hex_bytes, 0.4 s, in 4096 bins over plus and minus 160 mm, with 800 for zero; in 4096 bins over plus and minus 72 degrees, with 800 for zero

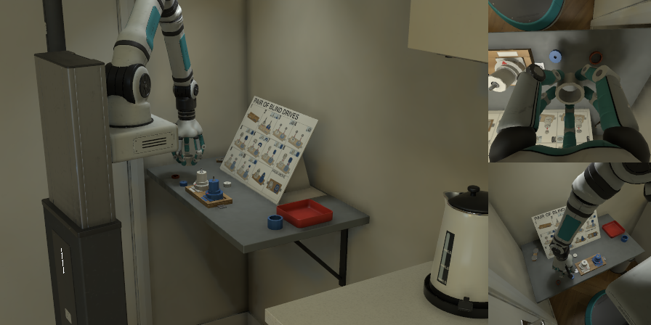R -202 710 2219, 0 100 0, 46 0 89, 40, tips 0 -27 146, 27 -9 147, 17 23 146, -16 23 146, -26 -8 147. Base. Camera 792, 0 31 95, 100 1 0

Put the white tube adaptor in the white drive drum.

43A51160E800800800D7B800800800800800800800800800800800800800800800800800800
